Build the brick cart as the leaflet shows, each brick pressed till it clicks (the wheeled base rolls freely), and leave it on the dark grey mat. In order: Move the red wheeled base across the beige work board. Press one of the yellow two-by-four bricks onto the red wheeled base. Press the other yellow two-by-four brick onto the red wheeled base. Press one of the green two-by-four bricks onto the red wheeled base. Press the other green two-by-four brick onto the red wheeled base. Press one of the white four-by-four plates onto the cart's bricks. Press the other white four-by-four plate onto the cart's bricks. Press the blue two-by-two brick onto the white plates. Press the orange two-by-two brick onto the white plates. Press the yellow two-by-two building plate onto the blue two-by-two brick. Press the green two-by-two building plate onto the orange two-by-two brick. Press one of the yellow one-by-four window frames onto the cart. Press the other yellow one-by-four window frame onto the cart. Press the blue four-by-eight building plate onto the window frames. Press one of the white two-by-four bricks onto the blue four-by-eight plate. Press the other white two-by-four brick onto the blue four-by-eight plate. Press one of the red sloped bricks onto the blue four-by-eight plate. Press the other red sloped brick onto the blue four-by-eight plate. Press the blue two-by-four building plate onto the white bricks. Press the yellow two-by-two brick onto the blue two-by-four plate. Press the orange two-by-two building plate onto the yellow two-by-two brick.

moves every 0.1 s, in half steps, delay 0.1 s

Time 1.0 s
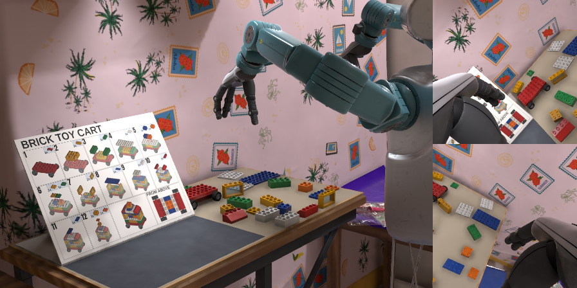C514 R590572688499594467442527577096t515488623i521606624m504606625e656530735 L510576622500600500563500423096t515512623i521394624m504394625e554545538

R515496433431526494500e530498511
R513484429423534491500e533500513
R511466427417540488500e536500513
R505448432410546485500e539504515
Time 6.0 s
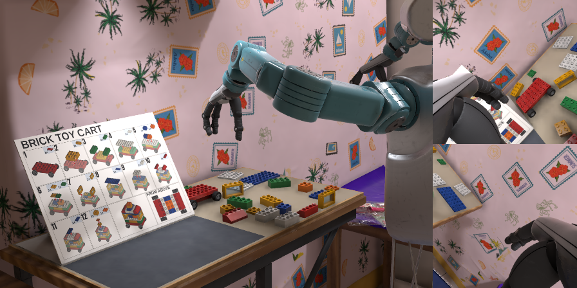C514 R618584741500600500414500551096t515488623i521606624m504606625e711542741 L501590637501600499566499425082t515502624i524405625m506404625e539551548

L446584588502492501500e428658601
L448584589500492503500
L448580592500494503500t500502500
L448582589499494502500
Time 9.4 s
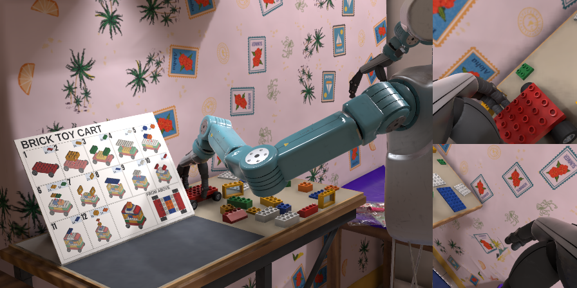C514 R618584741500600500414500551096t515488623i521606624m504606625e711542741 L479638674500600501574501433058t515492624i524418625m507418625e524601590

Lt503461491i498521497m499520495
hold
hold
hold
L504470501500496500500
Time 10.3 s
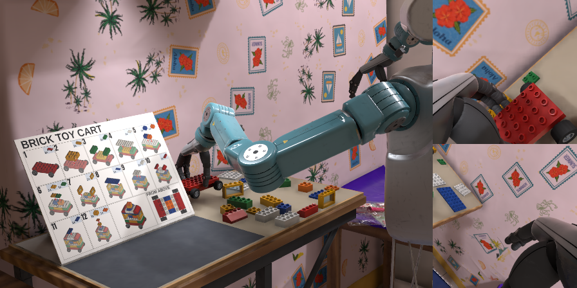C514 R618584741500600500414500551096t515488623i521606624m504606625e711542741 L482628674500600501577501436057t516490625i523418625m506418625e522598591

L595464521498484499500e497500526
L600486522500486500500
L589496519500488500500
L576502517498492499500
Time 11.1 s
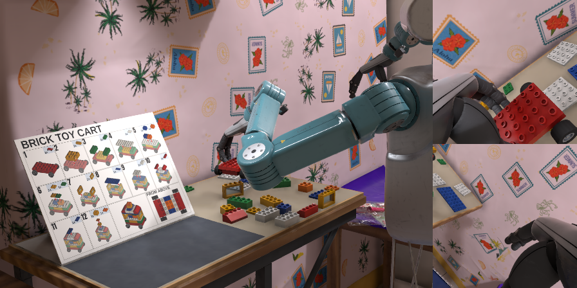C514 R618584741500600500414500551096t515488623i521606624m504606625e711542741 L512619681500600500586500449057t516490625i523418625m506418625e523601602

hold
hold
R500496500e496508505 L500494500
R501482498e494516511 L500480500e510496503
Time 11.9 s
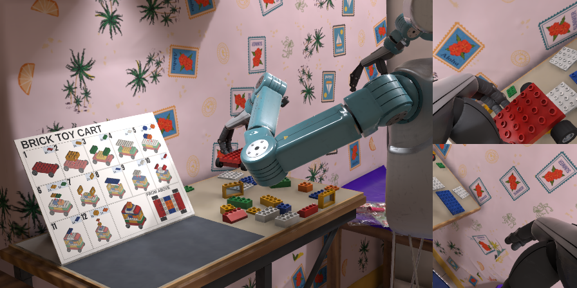C514 R618577741500600500414500551096t515488623i521606624m504606625e710544743 L513612681500600500586500449057t515490624i523418625m506418625e526598604

R499458502e492484501 L500458500e516468505
R499460502e490482500 L500460500e516468505
R500462500e490484500 L499460502e518468506
R499462502e487488500 L499462502e519470505
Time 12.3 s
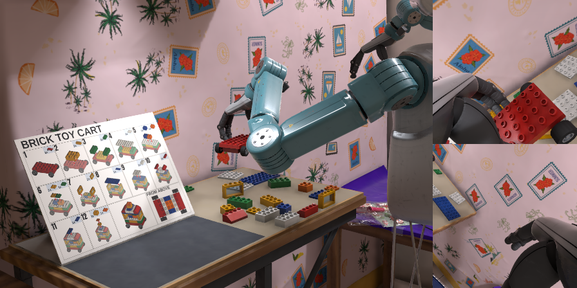C514 R618567741499600501414499551096t515488623i521606624m504606625e708541744 L513602681500600500586500449057t515490624i523418625m506418625e529591605

R499470502498500499500e487494500 L500470500e522474505
R499484502e486506502 L500484500e521488506
Re490514503 Le513502506
R499502502
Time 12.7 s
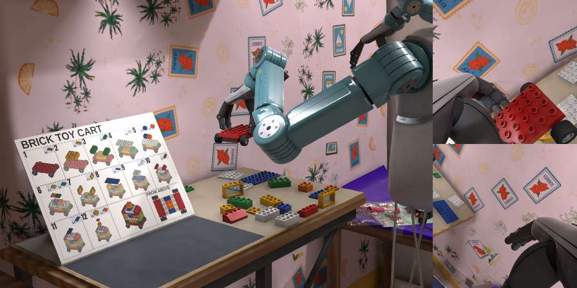C514 R618561741500600500414500551096t515488623i521606624m504606625e706540744 L513596681500600500586500449057t515490624i523418625m506418625e534586606

L499498502
hold
hold
B500500501
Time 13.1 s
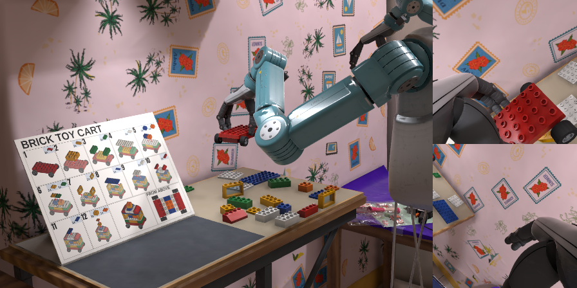C514 R618561741500600500414500551096t515488623i521606624m504606625e705541744 L512596681500600500586500449057t515490624i523418625m506418625e534587607

B501502506
B503505516
B506508527
L497500498498500499500 B508511538
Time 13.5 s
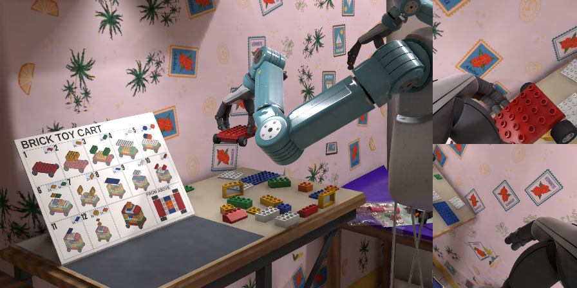C514 R615561740500600500413500549096t515488623i521606624m504606625e701541745 L510596678499600500587500451057t515490624i523418625m506418625e533587604

B509515547
L500500500 B511517555
Lt501461491i499520497 B512519563
B513521569
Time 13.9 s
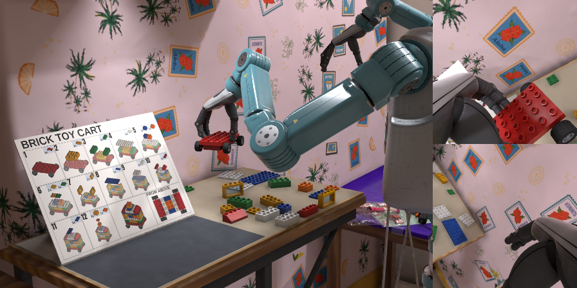C514 R591561733500600500407500536096t515488623i521606624m504606625e676541750 L496596656500600499593500463057t515490624i523418625m506418625e529587587

B514523573
B514524575
B514524577
B514523577
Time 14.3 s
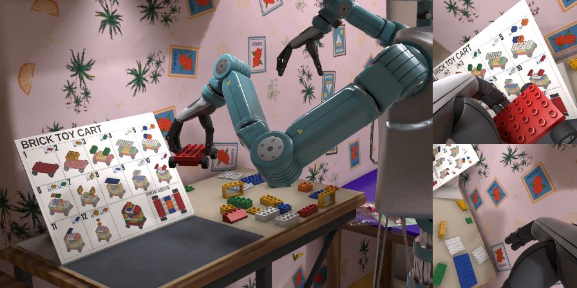C514 R555561714500600500401500515096t515488623i521606624m504606625e635541750 L480596619500600500599500485057t514490624i524418625m506418625e529587558

B514523575
B514522572
B513521568
Lt504461491 B512519562
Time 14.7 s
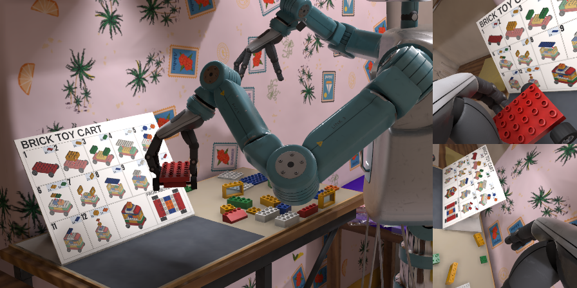C514 R524561687500600500400500491096t515488623i521606624m504606625e594541740 L474596577500600500600500508057t514490624i524418625m506418625e534587529

B510516554
B509513545
B507511535
B505508526
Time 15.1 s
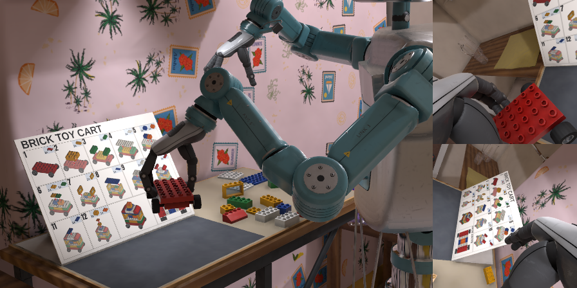C514 R506561663500600500403500475096t515488623i521606624m504606625e565541727 L475596545500600500597500525057t514490624i524418625m506418625e543587509

B503505515
hold
hold
hold
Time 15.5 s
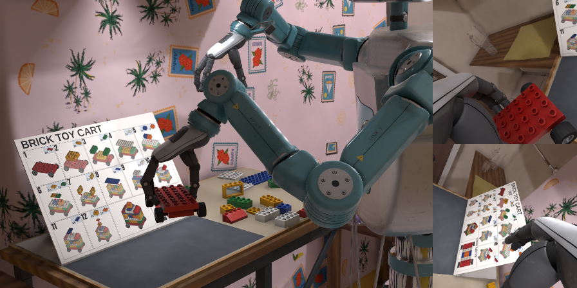C514 R501561654500600500405500470096t515488623i521606624m504606625e557541722 L476596536500600500595500530057t514490624i524418625m506418625e546587503

hold
hold
L505514529500508500500
L509530560500514500500t505461491
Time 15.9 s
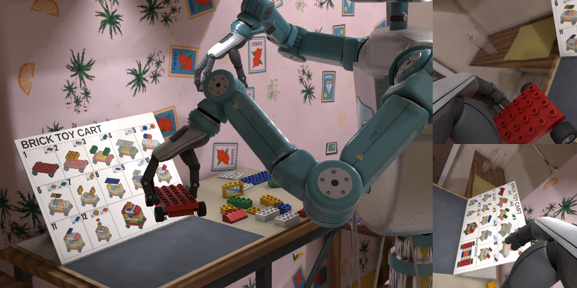C514 R502561655500600500405500470096t515488623i521606624m504606625e557541722 L476596536500600500595500530057t514490624i524418625m506418625e546587503

L513544587500520500500
L515552601501526498500
L516556609503528500500
L516558612502528501500
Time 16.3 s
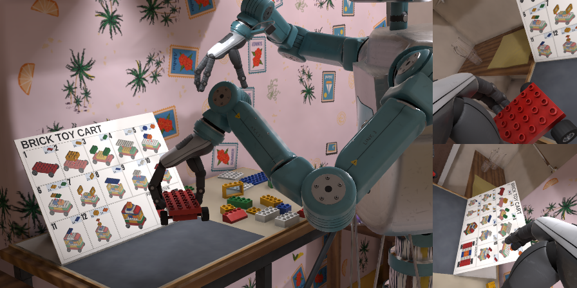C514 R502561655500600500405500470096t515488623i521606624m504606625e557541722 L479605553501600500599499516057t516490624i524418625m506418625e546592510

L518558613500528500500
L518558613501528498500
L516556612503528500500e498518552
L516556609503528500500e499514550
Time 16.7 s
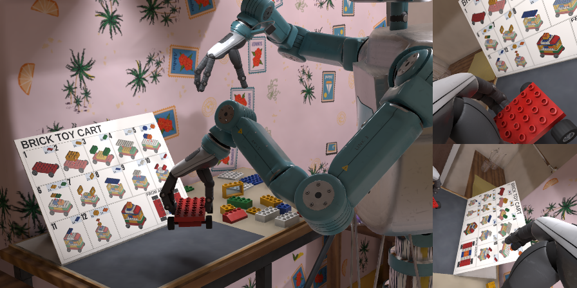C514 R502561655500600500405500470096t515488623i521606624m504606625e557541722 L482617577501600500600499496057t516491624i524418625m506418625e546598521

L515552601502526501500
L514548590502522501500
L511546564503518500500
L506544541503516500500
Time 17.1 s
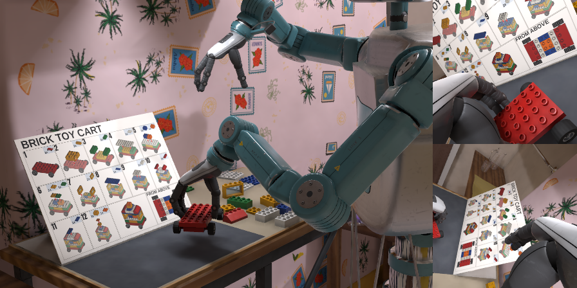C514 R502561655500600500405500470096t515488623i521606624m504606625e557541722 L486628598501600500597499477057t516491624i524418625m506418625e546601532

L504528518502510501500t502461491m500519496
hold
L498500499500500500500
hold
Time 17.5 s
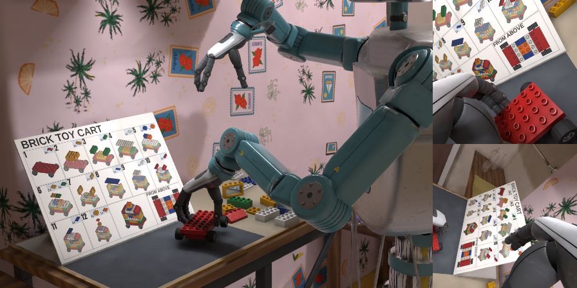C514 R502561655500600500405500470096t515488623i521606624m504606625e557541722 L487634604501600501595499470057t516491624i524418625m507418625e547602535

hold
L501508498
L500516497499500502500
L498520499
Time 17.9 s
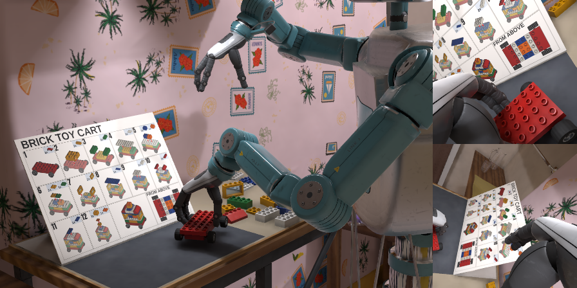C514 R502561655500600500405500470096t515488623i521606624m504606625e557541722 L487635604501600501595499470057t516490624i524418625m507418625e547602535

L500518500
L502512501
hold
hold
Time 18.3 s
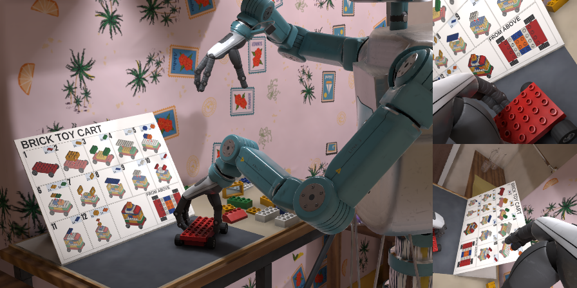C514 R502561655500600500405500470096t515488623i521606624m504606625e557541722 L486638603500600500595500470057t516491624i524418625m507418625e548603535

hold
Lt500479498i499510499m499510498
Lt500499500i500500501m500501500
Lt500501500i500499500m500499500
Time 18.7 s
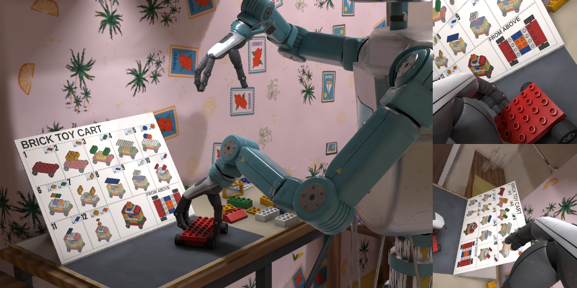C514 R502561655500600500405500470096t515488623i521606624m504606625e557541722 L486638603500600501595500470057t516491624i524418625m507418625e548603535

Lt500501500i500498500m500498500
Lt500501500i500498500m500498500
Lt500502500i500497500m500497500
Lt500507500i500492500m500492500
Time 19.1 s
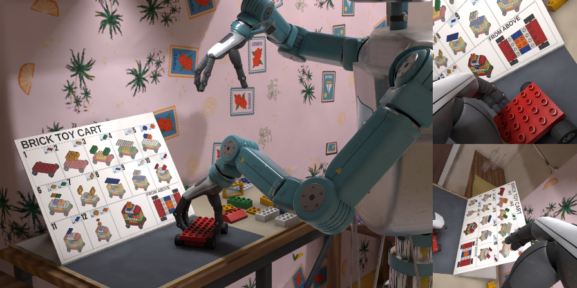C514 R502561655500600500405500470096t515488623i521606624m504606625e557541722 L486639603501600500595500470063t516494624i524416626m507416625e548603535

Lt500509500i500489500m500489500
Lt500507500i500492500m500492500
Lt500503500
Lt500499500
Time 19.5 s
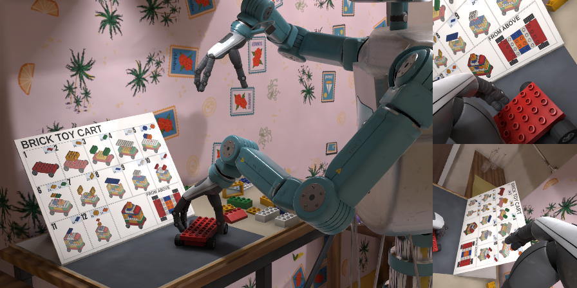C514 R502561655500600500405500470096t515488623i521606624m504606625e557541722 L486639603501600500595499470081t516502624i524406626m507406626e548603535

hold
hold
hold
Ri501500500
Ri502500500m501500500
Rm502500500
Ri502500500m502500500
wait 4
R513528503500496500500t500505501i500492501m500494500 L499474492
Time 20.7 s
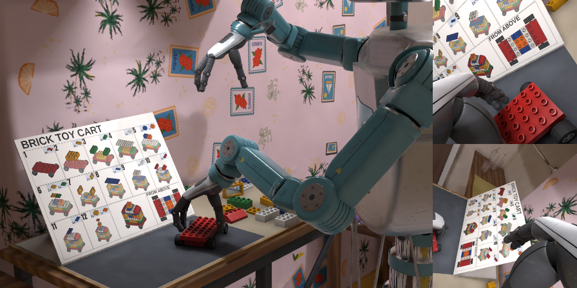C514 R502561655500600500405500470096t515488623i524605624m506606625e557541722 L486639603501600500595500470080t516501624i524405626m507406625e548603535

R528560507500494500500t500510501i500486501m500489500 L496450479500502500500
R541588512500492500500t500512501i500486501m500488500 L492444453500504500500
R547602514500490500500t500513500i500489500m500488500 L487450423500504500500
R551610512500488500500t500512500i500489500m500488500 L481456404500504500500e496476421
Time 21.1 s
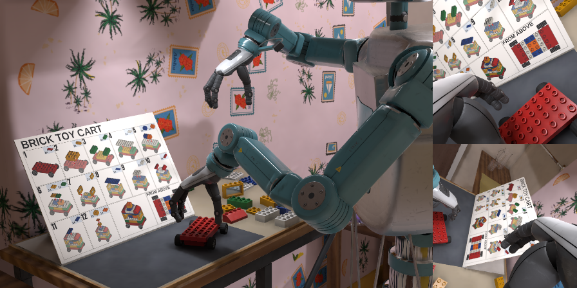C514 R508575657500600500406500465080t515499624i524591626m506595625e563546726 L485629596500600501595500468080t516501624i524405626m507406625e547601531

R553612514500488500500t500512500i500489500m500488500 L479460397498506499500
R553612514500488500500t500513500i500489500m500488500 L480462396498506499500
R553612514498488499500t500511500i500495500m500489500 L482462400500504500500
R553614514498488499500t500503500i500495500m500495500 L483464408500504500500
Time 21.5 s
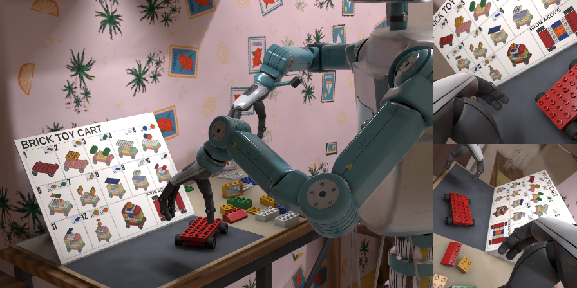C514 R519599660499600500410500457051t515513624i524578626m506581625e578553732 L481621575500600500593500464080t516501624i524405626m507406625e547596514

R553612514500488500500t500502500m500496500 L485470419
R549602513500488500500t500501500 L486474433500502500500
R541592512500488500500t501512499i499494499m500494499 L489480446500502500500
R528580509500490500500t500501500i500499500m500499500 L493488467
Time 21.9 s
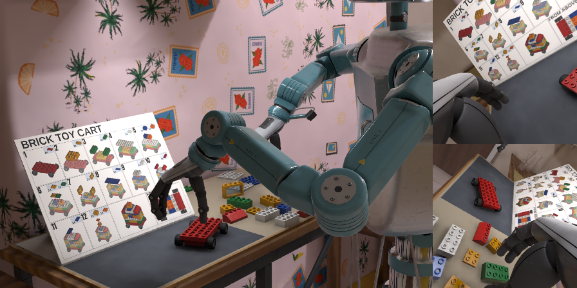C514 R530621662500600500414500449043t515517624i524575626m506576625e588556734 L478614558500600500593500462080t516501624i524405626m507406625e550591502

R516566505t499500500i500501500
R507538501501498498500t499496500
hold
R500502500500500500500
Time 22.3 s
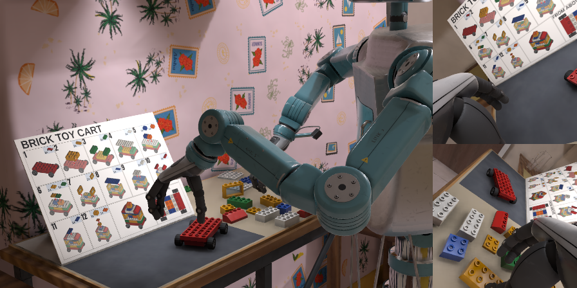C514 R533633663500600500416500446041t515519624i524575625m506575625e590559734 L477614556500600500593500462080t516501624i524405626m507406625e550589500

hold
R499500502
hold
hold
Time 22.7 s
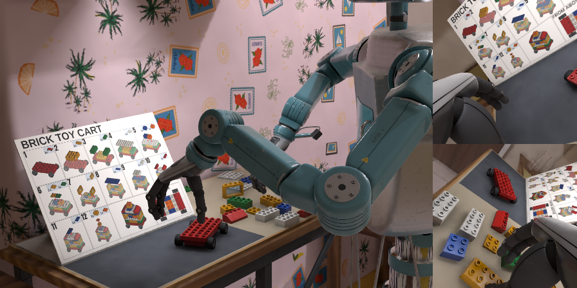C514 R533633663500600500416500446041t515518624i524575625m506575625e590559734 L477614556500600500593500462080t516501624i524405626m507406625e550589500

hold
R503520500
R506538502500502500500e492510497
R504542501
R502534501
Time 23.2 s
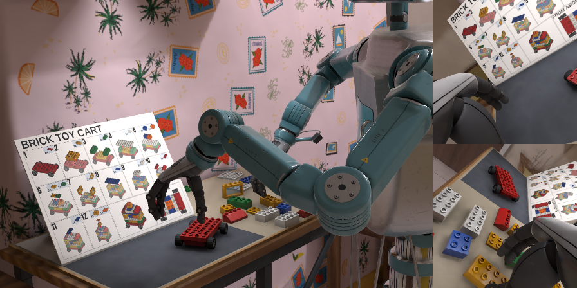C514 R533637663500600500416500446041t515518624i524575625m506575625e589560734 L477614556500600500593500462080t516501624i524405626m507406625e550589500

R503520500
R500506500
hold
R500500500
hold
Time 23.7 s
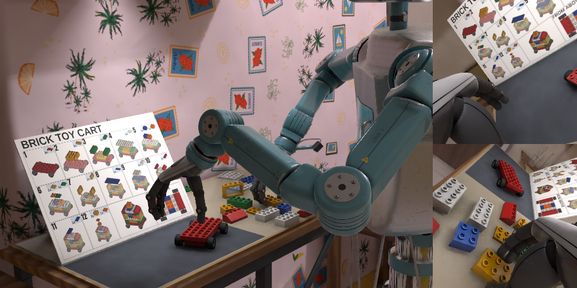C514 R533641663500600500415500447041t515518624i524575625m506575625e588562733 L477614556500600500593500462080t516501624i524405626m507406625e550589500

Rt500505500i500495500m500495500
hold
Rt500505500i500495500m500495500
Rt500504500i500495500m500495500
Rt500503500i500495500m500495500
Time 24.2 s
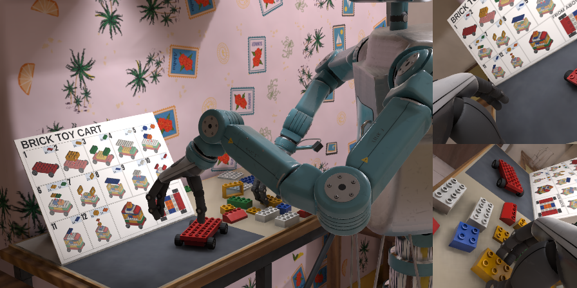C514 R533641663500600500415500447032t515523624i524570626m506570625e588562733 L477614556500600500593500462080t516501624i524405626m507406625e550589500

Rt500503500i500495500m500495500
Rt500505499i500497499m500497499
Rt502520494i499491497m500492496
Rt503533488i498485495m500486493
Rt504536485i498483494m499484492
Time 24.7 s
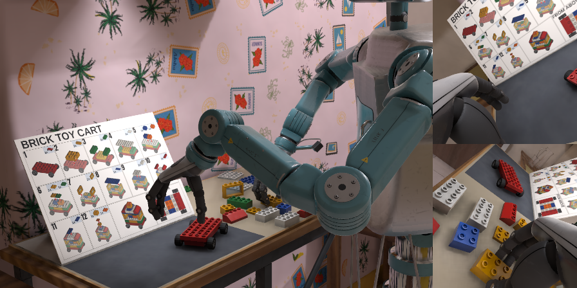C514 R533641663500600500415500447027t515524624i524567625m506567625e588562733 L477614556500600500593500462080t516501624i524405626m507406625e550589500

Rt504535486i497482494m499483493
Rt504535486
hold
Ri498481494
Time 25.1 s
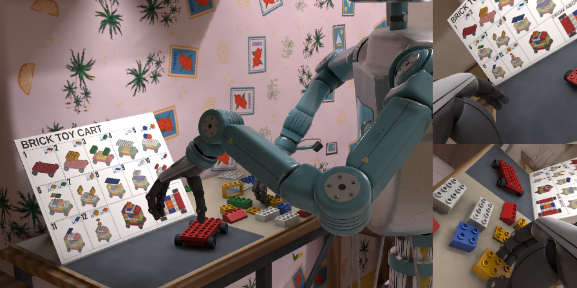C514 R533641663500600500415500447025t515526624i523567625m506566625e588562733 L477614556500600500593500462080t516501624i524405626m507406625e550589500

hold
R498496499
R491478488500506500500
R479460475500512500500
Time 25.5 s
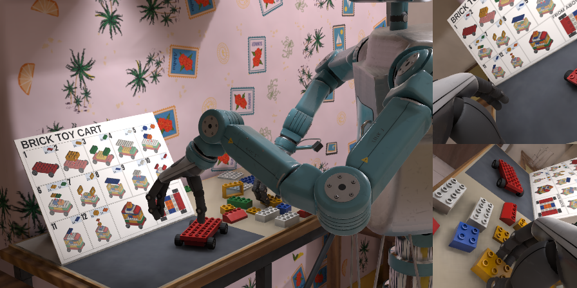C514 R533641663500600500415500447025t515526624i523566625m506566625e588562733 L477614556500600500593500462080t516501624i524405626m507406625e550589500

R459464455500522500500
R444478435498532499500
R432486421500536500500
R426486413499534502500e398566422
